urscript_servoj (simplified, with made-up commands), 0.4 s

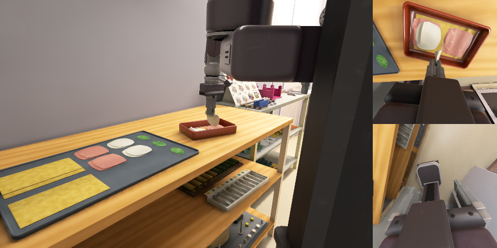R joints -11 16 31 123 0 10 11, 321 -139 1098, 0 0 -100, 0 -100 0, 94. L joints 2 66 7 82 0 26 31, 512 208 972, -1 0 -100, 55 -83 -1, 4. Torso joints 924. Base. Camera -437 267 1195, 96 5 -29, 5 -100 2
right: servoj([-0.1885, 0.2829, 0.5357, 2.1525, -0.0041, 0.1703, 0.1926])
right: rq_move(0)
left: servoj([0.0421, 1.1441, 0.1284, 1.4288, -0.0029, 0.4502, 0.5446])
left: rq_move(244)
set_torso([0.924])
set_base([0.000, 0.000, 0.0000])

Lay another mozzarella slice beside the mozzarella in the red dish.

right: servoj([-0.1891, 0.2822, 0.5362, 2.1536, -0.0014, 0.1695, 0.1905])
left: servoj([-0.0595, 1.3941, -0.0168, 1.0328, 0.0040, 0.7350, 0.5831])
left: rq_move(248)
set_base([0.000, 0.000, -0.0003])
